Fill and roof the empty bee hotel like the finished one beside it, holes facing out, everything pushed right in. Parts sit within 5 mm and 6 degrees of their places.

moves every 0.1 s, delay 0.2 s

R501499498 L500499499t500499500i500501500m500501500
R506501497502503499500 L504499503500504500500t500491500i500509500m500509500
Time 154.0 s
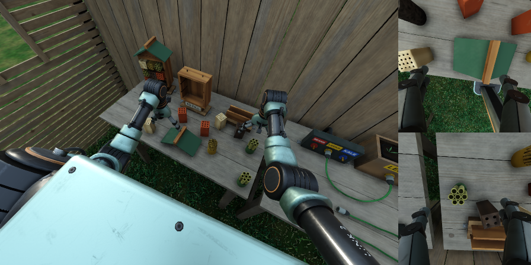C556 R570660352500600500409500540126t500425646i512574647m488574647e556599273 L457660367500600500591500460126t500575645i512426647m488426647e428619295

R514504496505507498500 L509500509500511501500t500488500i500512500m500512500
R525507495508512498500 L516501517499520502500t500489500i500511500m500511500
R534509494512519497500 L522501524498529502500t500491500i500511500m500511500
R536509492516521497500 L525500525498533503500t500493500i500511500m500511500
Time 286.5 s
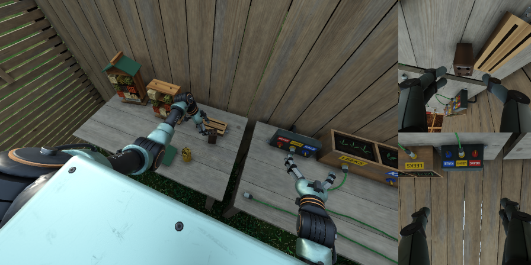C556 R603637300546528584411507546126t500425646i512574647m488574647e547624176 L512677376550586496509500600066t500542646i512459647m488459646e456616303

L515520495
L516524495500499501500
L513521497t500496500i500504500m500504501
L509515498t500495500i500505500m500505501
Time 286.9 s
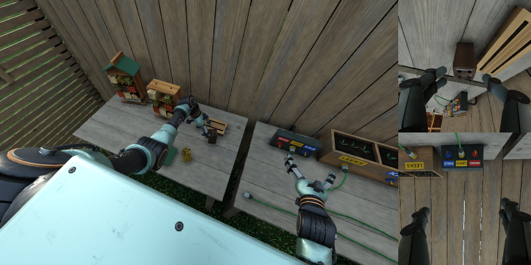C556 R603637300546528584411507546126t500425646i512574647m488574647e547624176 L516683375550587496509500600066t500542646i512459647m488459646e459616304

L505509498t500491500i500509500m500509501
L502504499t500488500i500512500m500512500
L501501499t500498500i500502500m500502500
L500500499t500491498i500507499m500507499
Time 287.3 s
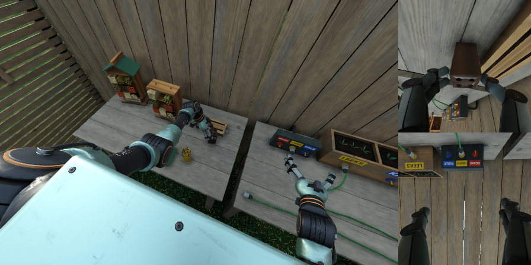C556 R603637300546528584411507546126t500425646i512574647m488574647e546624176 L519689374549587496508500600053t500535646i512465647m488465647e463613305

Lt500483495i500512497m500512497
Lt500476492i500518495m500518495
L499498499
L500494499t500476492i500520495m500520495
L499488499500500499500
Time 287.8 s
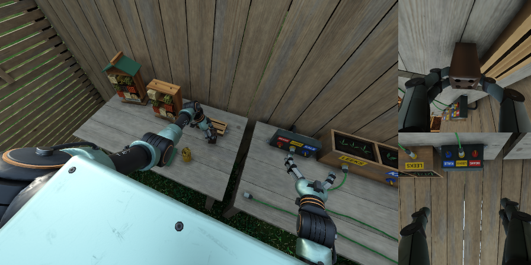C556 R603637300546528584411507546126t500425646i512574647m488574647e547624176 L520689374549587496508500600045t500531645i512469646m488469647e464613306

L495480499501501496500
L488477499504503493500m500519495
L472484498512507488500
L456493499521510484500
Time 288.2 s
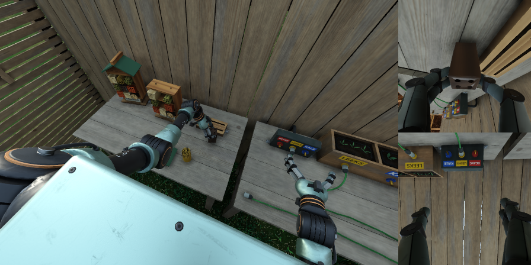C556 R603637300546528584411507546126t500425646i512574647m488574647e546624176 L519685374551586496509499600044t500530645i512469646m488469646e461615304

L446499500528511489500
L442500501532510496500
L439499499532509501500
L438497497530509505500
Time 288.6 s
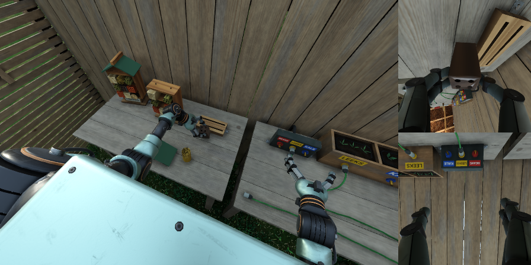C556 R603637300546528585411507546126t500425646i512574647m488574647e547624176 L503681375566575511519470593044t500530645i512469646m488469646e442623293

L438493496529510510500
L437490495530512515500
L441489498531515518500
L450490502531516521500
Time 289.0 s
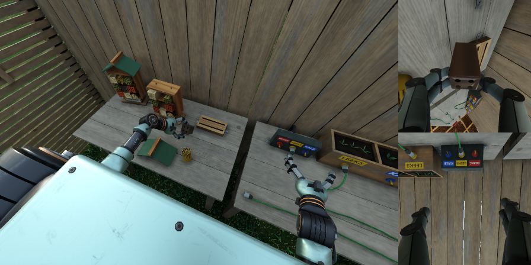C556 R603637300546528585411507546126t500425646i512574647m488574647e547624176 L476680375564569535535434567044t500530645i512469646m488469646e417622280

L456491508533516524500
L465492512532515524500
L470493514531515526500
L473492515529515527500
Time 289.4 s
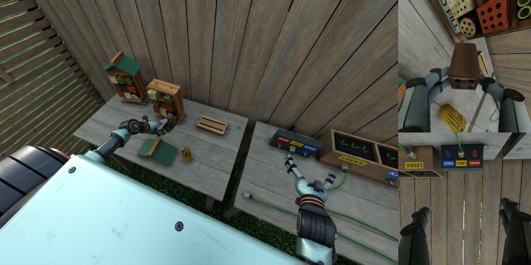C556 R603637300546527585411507546126t500425646i512574647m488574647e548624177 L453676377553566553567429521044t500530645i512469646m488469646e399613274

L476491516528514528500
L477491515527512528500
L481492512523510525500
L486493509517507520500
